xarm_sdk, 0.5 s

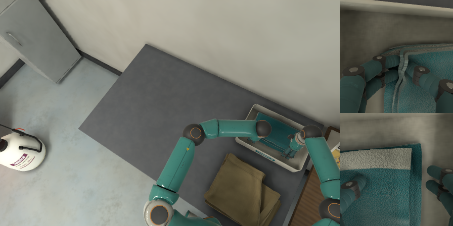R 667 -133 35, 2 -1 -100, -100 1 -2, 86, tips 0 -52 146, 12 51 147, -12 50 147. L 641 41 28, 22 0 -98, 98 0 22, 7, tips 0 21 146, 12 -3 144, -12 -4 144. Base. Camera 178 138 1170, 28 29 -92, 53 -84 -10
right.set_servo_cartesian([666.8, -133.0, 34.7, -178.9, -0.3, -90.6])
right.set_gripper_position(578)
right.move_thumb(0.0, -52.3, 145.7)
right.move_index(11.5, 50.6, 146.6)
right.move_middle(-11.5, 50.5, 146.5)
left.set_servo_cartesian([640.8, 41.0, 28.3, 167.5, -0.1, 90.1])
left.set_gripper_position(46)
left.move_thumb(0.0, 20.7, 145.9)
left.move_index(11.5, -2.9, 143.6)
left.move_middle(-11.5, -3.7, 143.6)
base.move(0.0, 0.0, 0.0)

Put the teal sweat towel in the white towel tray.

right.set_servo_cartesian([667.1, -133.0, 34.4, -179.0, -0.3, -90.6])
right.set_gripper_position(584)
right.move_thumb(0.0, -52.3, 144.7)
right.move_index(11.5, 51.0, 146.6)
right.move_middle(-11.5, 50.9, 146.5)
left.set_servo_cartesian([641.1, 41.3, 39.0, 167.6, -0.1, 90.1])
left.set_gripper_position(19)
left.move_thumb(0.0, 17.7, 145.2)
left.move_index(11.5, -2.2, 143.3)
left.move_middle(-11.5, -2.3, 143.1)
base.move(-0.2, 0.0, 0.0)
